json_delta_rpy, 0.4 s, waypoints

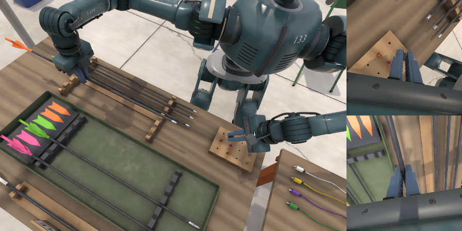R 277 -592 985, 0 1 -100, -95 30 0, 7. L 360 -52 927, -17 -49 -86, -91 -25 32, 7. Base. Camera 664 -260 1517, -50 -1 -87, -17 98 9

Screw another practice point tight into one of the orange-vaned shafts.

{"right": {"position": {"x": 14.6, "y": -12.8, "z": 33.9}, "rotation": {"roll": -0.1, "pitch": 0.0, "yaw": 0.0}, "grip": 0.00}, "left": {"position": {"x": 25.2, "y": -55.4, "z": 35.8}, "rotation": {"roll": -11.6, "pitch": 27.0, "yaw": 18.3}, "grip": 0.00}, "base": {"forward": 0.1, "left": 0.1, "turn_left": 0.0}}
